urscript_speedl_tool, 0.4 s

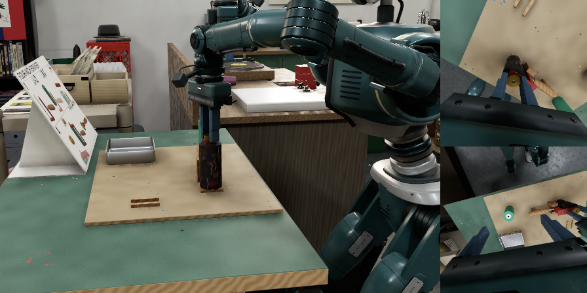R 13 136 1423, 0 100 0, 15 0 -99, 110. L -26 290 1179, 0 100 1, -53 -1 85, 26. Base. Camera 427, 0 26 97, 100 1 0

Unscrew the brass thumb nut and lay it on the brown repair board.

speedl(in_tool([0.000, 0.000, 0.000, 0.00, 0.00, 0.00]), a=5) # right
rq_move(0) # right
speedl(in_tool([0.002, 0.001, 0.000, 0.00, -0.02, -1.98]), a=5) # left
rq_move(218) # left
set_base([0.000, 0.000, 0.000])
